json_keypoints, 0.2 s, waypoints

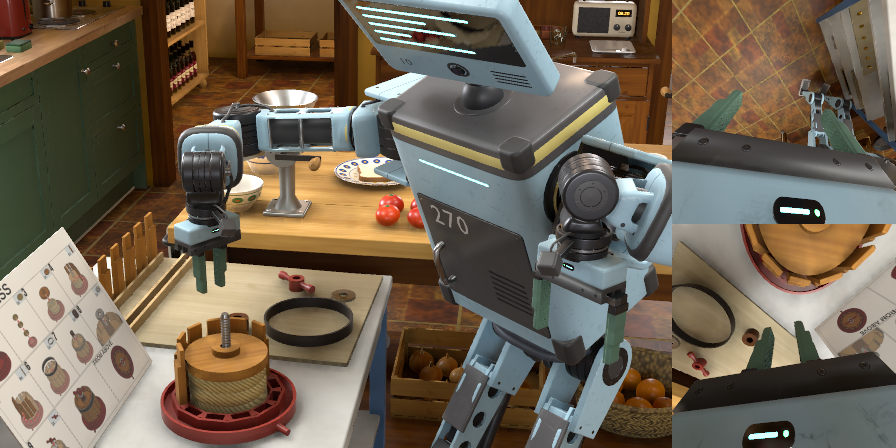R 470 -279 178, 0 1 -100, 99 15 0, 30. L 306 411 310, -1 0 -100, 0 -100 0, 110. Base. Camera 1270 1205 944, -55 -75 -37, -81 59 0
{"right": {"points": [470.5, -279.7, 297.8, 445.5, -282.5, 177.8, 494.7, -275.2, 177.7]}, "left": {"points": [306.8, 410.8, 430.3, 306.1, 345.7, 310.4, 306.1, 475.7, 310.2]}, "base": [0.0, 0.0, 0.000]}

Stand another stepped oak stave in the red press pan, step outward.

{"right": {"points": [495.3, -338.7, 300.8, 470.4, -336.9, 180.9, 520.0, -339.8, 180.8]}, "left": {"points": [306.8, 410.9, 430.1, 306.1, 345.8, 310.2, 306.1, 475.8, 310.1]}, "base": [0.1, 0.1, 0.000]}
